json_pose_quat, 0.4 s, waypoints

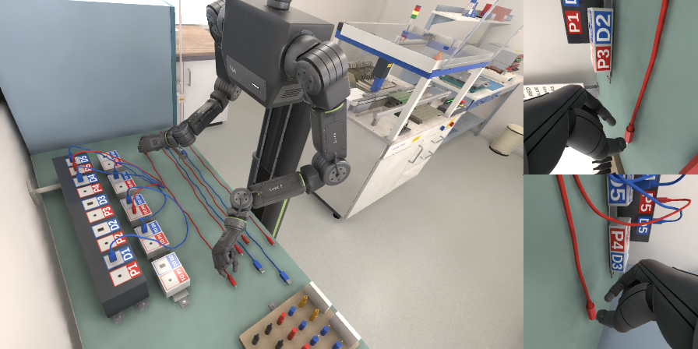R 327 -306 31, 4 -75 -67, 100 0 7, 6, tips 13 26 104, 13 53 105, 5 36 62, -8 34 55, -17 33 50. L 328 315 30, 5 74 -67, -100 1 -7, 10, tips 12 -23 104, 13 -56 105, 5 -37 62, -8 -34 55, -18 -33 50. Base. Camera 611 612 743, -56 -53 -64, -77 61 18
{"right": {"position": [0.327, -0.306, 0.031], "rotation": [0.311, 0.657, 0.634, -0.266], "gripper": 0.006, "thumb": [0.013, 0.026, 0.104], "index": [0.013, 0.053, 0.105], "middle": [0.005, 0.036, 0.062], "ring": [-0.008, 0.034, 0.055], "little": [-0.017, 0.033, 0.050]}, "left": {"position": [0.328, 0.315, 0.030], "rotation": [0.310, -0.653, 0.638, 0.265], "gripper": 0.010, "thumb": [0.012, -0.023, 0.104], "index": [0.013, -0.056, 0.105], "middle": [0.005, -0.037, 0.062], "ring": [-0.008, -0.034, 0.055], "little": [-0.018, -0.033, 0.050]}, "base": [0.000, 0.000, 0.000]}

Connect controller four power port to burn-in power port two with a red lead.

{"right": {"position": [0.328, -0.306, 0.011], "rotation": [0.311, 0.657, 0.634, -0.265], "gripper": 0.005, "index": [0.013, 0.052, 0.105], "little": [-0.018, 0.033, 0.050]}, "left": {"position": [0.328, 0.315, 0.011], "rotation": [0.312, -0.654, 0.635, 0.266], "thumb": [0.012, -0.023, 0.105], "index": [0.012, -0.056, 0.105], "ring": [-0.009, -0.034, 0.055], "little": [-0.017, -0.033, 0.050]}}
